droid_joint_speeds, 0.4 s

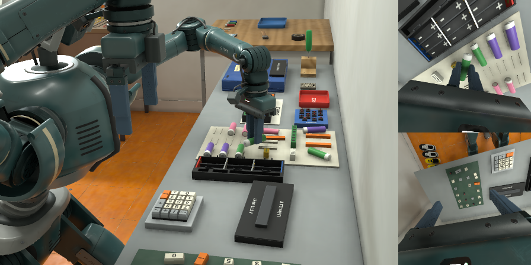R joints 160 52 -117 102 -44 112 -131, 319 -264 327, 0 0 -100, 0 100 0, 110. L joints 113 56 -109 109 -78 87 -84, 433 258 62, -1 0 -100, -72 70 1, 17. Torso joints 263. Base. Camera 564 -907 577, -21 89 -39, 98 22 -4

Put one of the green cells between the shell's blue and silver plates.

[0.00, 0.00, 0.00, 0.00, 0.00, 0.00, 0.00, 0.00, -0.21, -0.51, 0.19, -0.34, 0.02, -0.01, -1.25, 1.00, 0.000, 0.000, 0.000, 0.000]
